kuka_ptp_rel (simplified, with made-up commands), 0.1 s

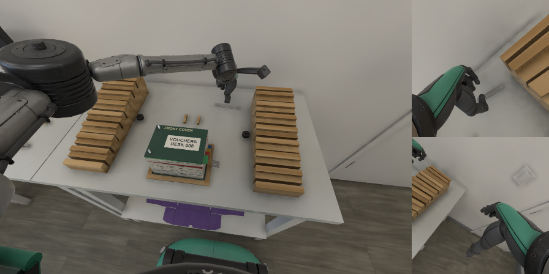R joints 116 105 -84 126 -93 76 -159, 404 -404 258, 1 1 -100, 100 0 1, 96, tips 15 -12 123, 21 106 124, 4 106 125, -13 107 122, -28 104 102. L joints 94 17 -100 74 54 -58 65, 643 2 50, 2 1 -100, -99 10 -2, 16, tips 17 -25 106, 17 -69 108, 6 -43 74, -10 -40 66, -21 -39 59. Torso joints 223. Base. Head 8 45. Camera 143 11 464, 59 10 -80, 14 -99 -2

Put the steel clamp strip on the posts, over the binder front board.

R: PTP_REL {A1 0.01, A2 0.05, A3 0.00, A4 0.01, A5 0.02, A6 -0.01, A7 -0.04}
L: PTP_REL {A1 -1.31, A2 -0.51, A3 -0.28, A4 -0.94, A5 -1.27, A6 0.73, A7 0.78}
